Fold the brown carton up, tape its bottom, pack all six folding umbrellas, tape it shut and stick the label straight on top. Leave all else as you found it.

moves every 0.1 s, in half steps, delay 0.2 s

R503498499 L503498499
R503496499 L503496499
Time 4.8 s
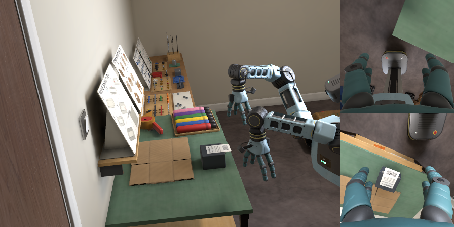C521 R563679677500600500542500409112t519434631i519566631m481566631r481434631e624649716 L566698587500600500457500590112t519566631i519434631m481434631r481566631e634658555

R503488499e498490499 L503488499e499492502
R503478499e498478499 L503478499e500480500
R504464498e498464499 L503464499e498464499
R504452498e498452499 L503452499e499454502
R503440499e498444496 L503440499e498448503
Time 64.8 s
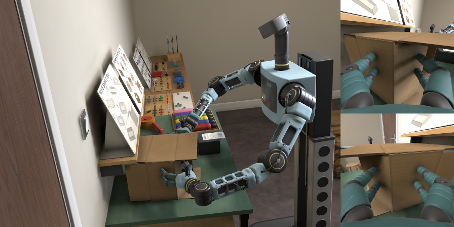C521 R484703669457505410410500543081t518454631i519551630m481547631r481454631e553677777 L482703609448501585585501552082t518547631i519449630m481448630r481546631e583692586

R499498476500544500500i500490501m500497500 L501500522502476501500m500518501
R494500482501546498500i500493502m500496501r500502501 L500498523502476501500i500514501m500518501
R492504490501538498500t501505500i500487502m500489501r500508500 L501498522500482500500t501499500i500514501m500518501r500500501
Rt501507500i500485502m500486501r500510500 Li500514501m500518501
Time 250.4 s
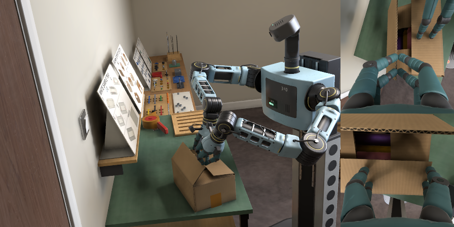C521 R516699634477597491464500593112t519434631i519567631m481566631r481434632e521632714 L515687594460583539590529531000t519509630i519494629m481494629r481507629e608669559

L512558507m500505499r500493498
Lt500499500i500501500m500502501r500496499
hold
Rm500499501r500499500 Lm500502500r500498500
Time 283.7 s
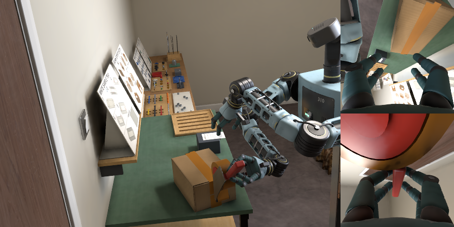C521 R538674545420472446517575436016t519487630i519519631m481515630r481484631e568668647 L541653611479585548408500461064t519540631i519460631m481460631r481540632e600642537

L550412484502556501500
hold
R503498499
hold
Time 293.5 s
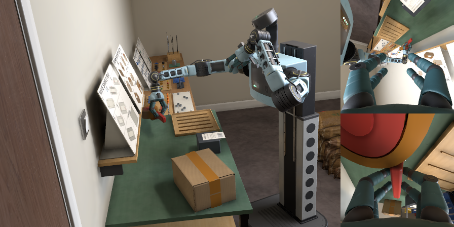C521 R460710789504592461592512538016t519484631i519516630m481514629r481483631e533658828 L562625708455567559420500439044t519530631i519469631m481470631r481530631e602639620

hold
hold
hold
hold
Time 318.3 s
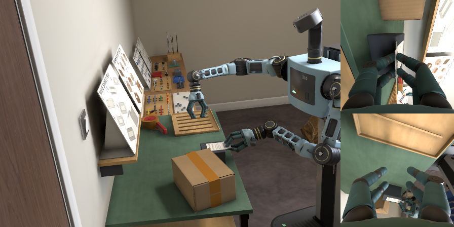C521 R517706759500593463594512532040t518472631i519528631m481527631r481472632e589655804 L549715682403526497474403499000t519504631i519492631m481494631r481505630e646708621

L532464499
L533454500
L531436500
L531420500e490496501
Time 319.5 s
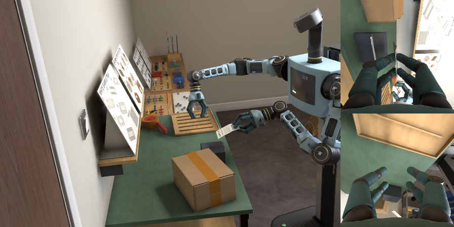C521 R517706759500593463594512532040t518472631i519528631m481527631r481472632e589655804 L559692682404526497474403499000t519504631i519492631m481494631r481505630e644707621

L503470499
L503440499
L503416499e460490522
L503416499e456486522
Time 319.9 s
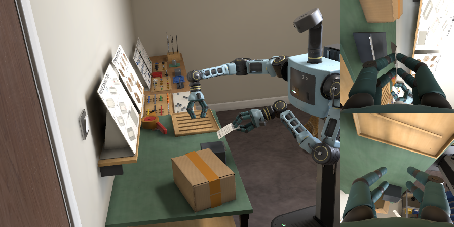C521 R517706758500593463594512532040t518472631i519528631m481527631r481472632e589655804 L559687682403526497474403499000t519504631i519492631m481494631r481505630e643707622

L503438499e466488517
Le482494510
hold
hold
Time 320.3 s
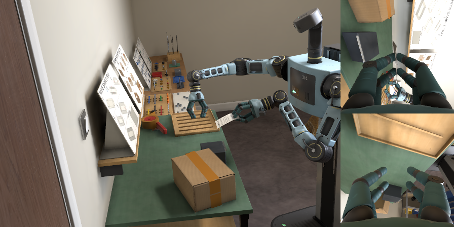C521 R517706759500593463594512532040t518472631i519528631m481527631r481472632e589655804 L559678682404526497474403499000t519504631i519492631m481494631r481505630e637705625

hold
hold
B505504500
B515511499
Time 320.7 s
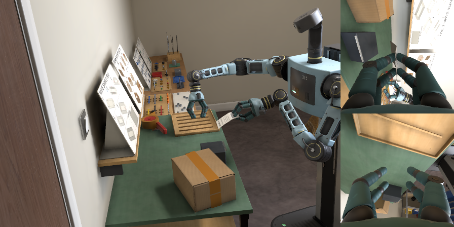C521 R517706759500593463594512532040t518472631i519528631m481527631r481472632e589655804 L559677682403526497474403499000t519504631i519492631m481494631r481505630e637705625

B526520499
L496502488 B535527499
B542533498
B548537498
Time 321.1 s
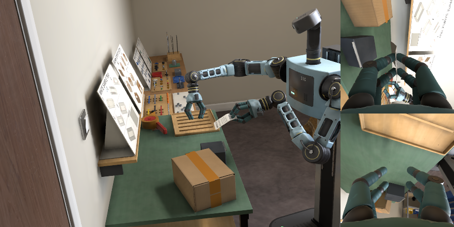C521 R510706750500593463594513531040t518472631i519528631m481527631r481472632e582655794 L552677673403526497474403499000t519504631i519492631m481494631r481505630e630705615

L502498501 B551540498
B552540498
B550538497
B546535498
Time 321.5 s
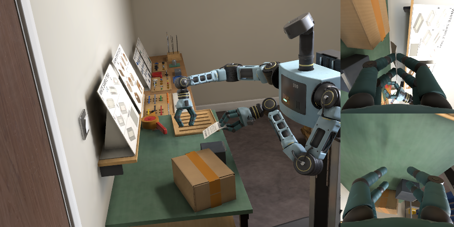C521 R495706729500593463594512531040t518472631i519528631m481527631r481472632e568655774 L536677652403526497474403499000t519504631i519492631m481494631r481505630e615705595

B539530498
B531524499
B521516499
B510508500
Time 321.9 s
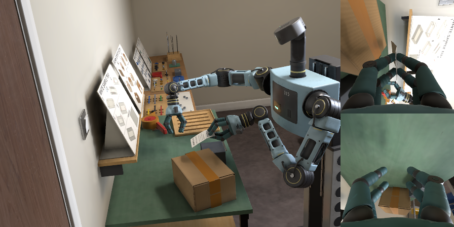C521 R482706711500593463595512530040t518472631i519528631m481527631r481472632e557655757 L523678634403526498474403499000t519504631i519492631m481494631r481505630e602705578

hold
hold
hold
hold
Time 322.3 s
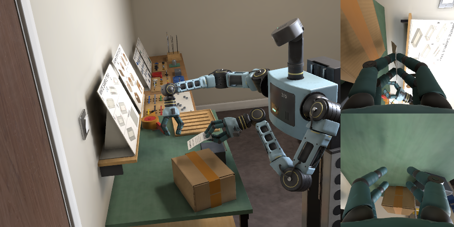C521 R482705710500593463595512530040t518472631i519528631m481527631r481472632e555655755 L523677634403526498474403499000t519504631i519492631m481494631r481505630e600705575

hold
hold
hold
hold
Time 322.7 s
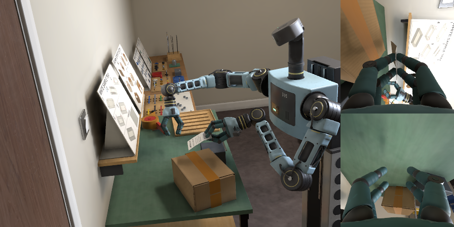C521 R481706710500593463595512530040t518472631i519528631m481527631r481472632e554655754 L522677633403526498474403499000t519504631i519492631m481494631r481505630e600705575

hold
hold
R505486470499500497500t500504500i500496500m500496500r500505500 L493498477508506514500
R510474443497500493500t500506500i500495500m500495500r500506500 L485496460513512529500
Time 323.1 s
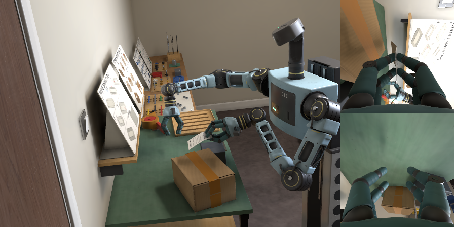C521 R481706710500593463595512530040t518472631i519528631m481527631r481472632e554655754 L522677633403526498474403499000t519504631i519492631m481494631r481505630e600705575

R511462418497500493500i500495500m500495500 L479496447517522541500
R512460409497498493500t500506498i500492498m500491498r500509498 L477496446514528546500
R512460409497496493500t500501500i500498500m500499500r500501500 L476498447506536546500
R511462410498494492500 L474500451499540544500
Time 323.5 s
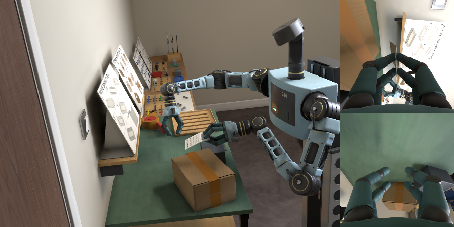C521 R483701699503592462595509530028t518478631i519522631m481522631r481478631e551656751 L519676626401508508492401493000t519504631i519492631m481494631r481506630e608704562

R511462410500494493500 L474502451491544537500
R511464408501494494500 L472502450484548530500
R511464408503496495500 L472502450478550524500
R512464409503496495500 L471504449473552516500
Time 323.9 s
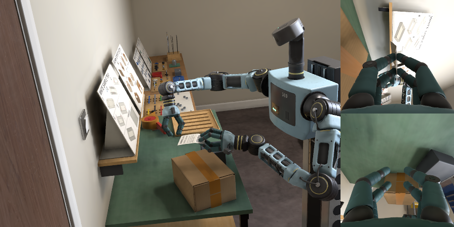C521 R484694683509592462594505534028t518478631i519522631m481522631r481478631e545656745 L513676618407485534514401497000t519504631i519492631m481494631r481506630e616698546

R513464407506496494500 L472506450473552509500
R513464407509496496500 L471506451471554501500
R513466407515498498500 L473506453473556495500
R513466407522500499500 L472506454473558486500
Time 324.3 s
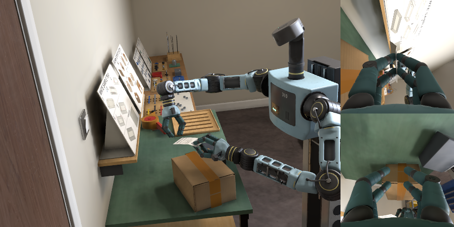C521 R486689668512593466593501536028t518478631i519522631m481522631r481478631e538655735 L508677612422488562520402506000t519504631i519492631m481494631r481506630e617689538

R514466405533502507500 L476508459475560472500
R515466404544502513500 L478510463475560461500
R518466403547504520500 L481516467474558451500
R518468410541504521500 L483520471475552446500
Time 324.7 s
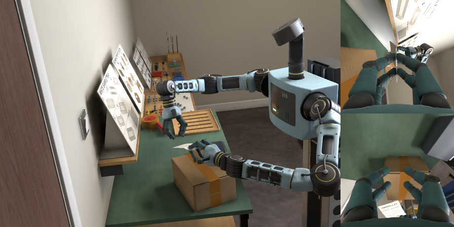C521 R488684653509598484594497535028t518478631i519522631m481522631r481478631e532650720 L505680606448508585509401515000t519504631i519492631m481494631r481506630e608678533

R514478436527504517500 L489516479480534460500
R510488466515502510500
L501502498494506491500
hold
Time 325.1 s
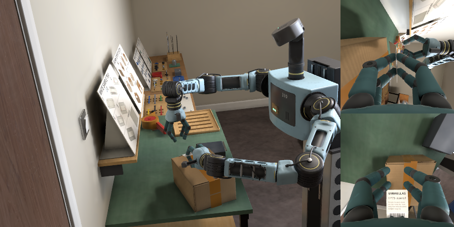C521 R489680642500600500594500533028t518478631i519522631m481522631r481478631e530644706 L503683602468525591492403524000t519504631i519492631m481494631r481506630e596670535

hold
hold
L502498501
hold
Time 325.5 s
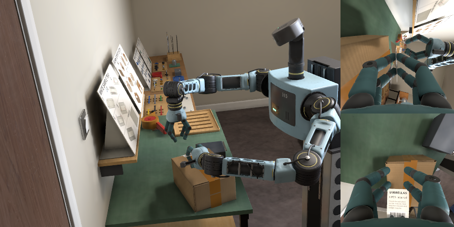C521 R490680642500600501595500533028t518478631i519522631m481522631r481478631e530644705 L503683602469526591491403525000t519504631i519492631m481494631r481506630e595669535

R501500503
hold
hold
R501500503
hold
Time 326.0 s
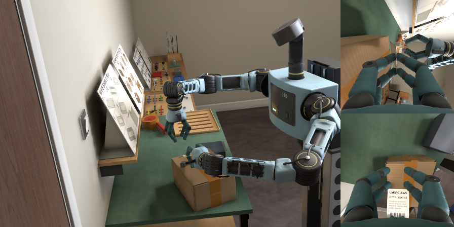C521 R489681643500600501594500533028t518478631i519522631m481522631r481478631e530644705 L503683602469526591491403525000t519504631i519492631m481494631r481506630e596669535

hold
R508504484 L500516507
R514508466 L499532513
R521514452498502499500 L497544517
R520518449 L498546515498500499500
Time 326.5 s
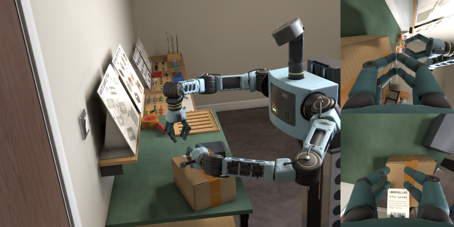C521 R490681641500600501594500533028t518478631i519522631m481522631r481478631e530644703 L503685603469526591491404525000t519504631i519492631m481494631r481506630e595670536

R521526452 L499540509488500497500
R519530455 L502534501476500492500
R518534457499500502500 L503528495467500489500
R518534457 L505528492462500488500
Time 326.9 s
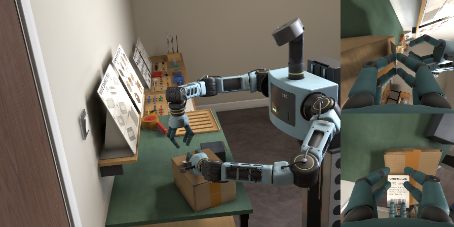C521 R493685632501600500595499532028t518478631i519522631m481522631r481478631e530646698 L502692605469531590490405529000t519504631i519492631m481494631r481506630e594672537

R518536457 L505526492461500487500
R517536458 L505524492462500488500
R514544466 L505516496473500490500
R511552479 L503508499484500495500
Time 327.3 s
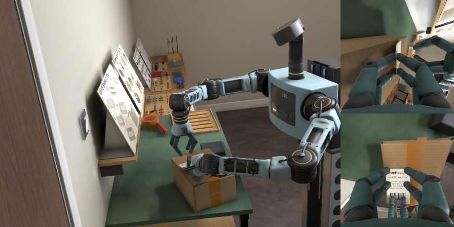C521 R495691625500600500595500532028t518478631i519522631m481522631r481478631e531648692 L503697603472551581483414548000t519504631i519492631m481494631r481506630e592666537

R507552488 L502502501
R505544496
R504532498
R503520499
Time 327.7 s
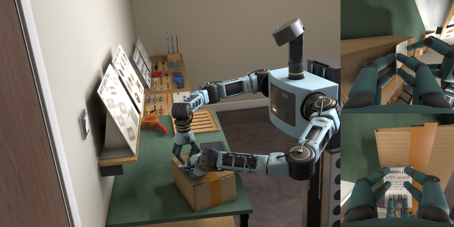C521 R496700621500600500595500532028t518478631i519522631m481522631r481478631e531652690 L503699602474557578481418554000t519504631i519492631m481494631r481506630e591664537

R505510496
R507508488
R509508478
R513508468
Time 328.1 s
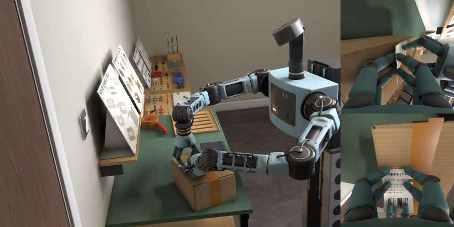C521 R497701621500600500595500532028t518478631i519522631m481522631r481478631e531652689 L503699603473557578482418554000t519504631i519492631m481494631r481505630e591664537

Rr500499500 Lt500492496m500514492
R509510482
hold
Rr500498501
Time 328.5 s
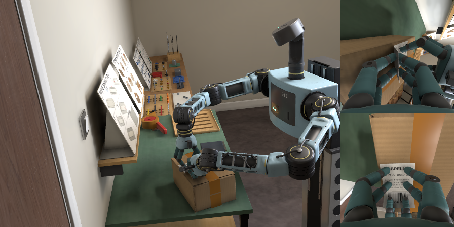C521 R498701617500600499595500532027t519478631i519522631m481521630r481479630e532652686 L503699603474557578482418554000t519504631i519492631m481493631r481506631e591664537

hold
Rm500502501r500497501
Rm500503502 Lt500496498i500506498m500507497r500495498
R504508498 Lt500501500i500501500m500501500r500501500
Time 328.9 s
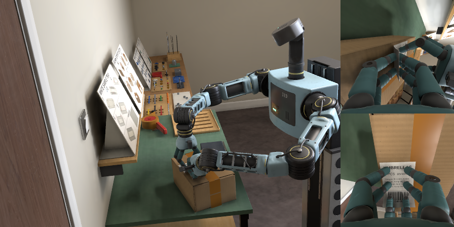C521 R498701617500600499595500532027t519478631i519522631m481521630r481479630e532652686 L503699603473557577482418554000t519504631i519492631m481493631r481506631e591664537

Rr500496502 Lt500502500i500498500m500498500r500502500
Lt500504500i500496500m500496500r500504500
Rt500500499m500504502 Lt500512499i500490499m500490499r500510499
Ri500501500 Lt500522500i500476498m500476499r500522500
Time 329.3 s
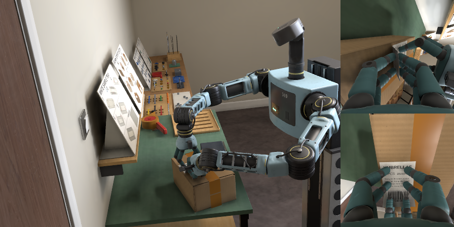C521 R498701617500600499595500532027t519478631i519522631m481521631r481478631e532652686 L503699603474557578482418554002t519506631i519489632m481490631r481508631e591664537

Lt500522500i500470497m500470498r500523500
Rm500505501 Lt500516500i500472496m500474497
R503508499t500500501 Li500473497m500476498
Li500474498m500477499r500503500
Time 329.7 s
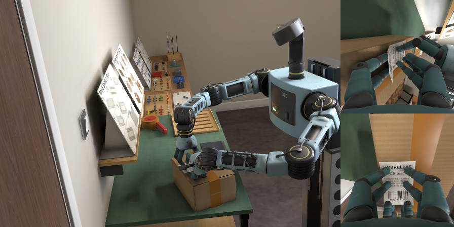C521 R498701617500600499595500532027t519478630i519521631m481520631r481478631e532652685 L503697604473557578482417554040t519530631i519474629m481474629r481530631e590664537

Li500474499m500477500
Rm500505501r500498500 Li500474499m500477500
Ri500502501m500505501 L504512486i500473500m500476501
L505508484i500472500m500475501
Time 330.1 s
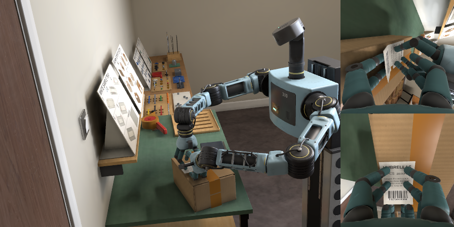C521 R498701617500600499595501532027t519478631i519521631m481521631r481477632e532652685 L503697604473556578483417553047t519533631i519469628m481470628r481533631e590664537

L507506481i500472500m500475501
Rm500505501 L508502476i500472499m500476501
Rr500499500 L509500470i500473499m500476501
Rr500501500 L512496462i500473498
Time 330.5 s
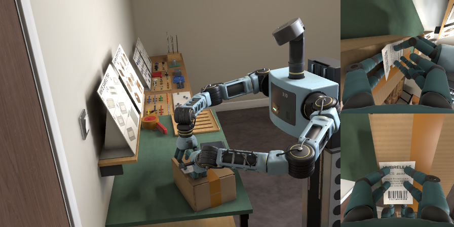C521 R498701617500600499595500532027t519478631i519522631m481522631r481476631e532652685 L503695603474556578483417553052t519533631i519464630m481464630r481533631e591664537

L516490451
Ri500502501 L519484443i500477497m500481499
Rm500503500 L520480437m500484498
Rt500499500m500502500 L521476440i500485497m500490498
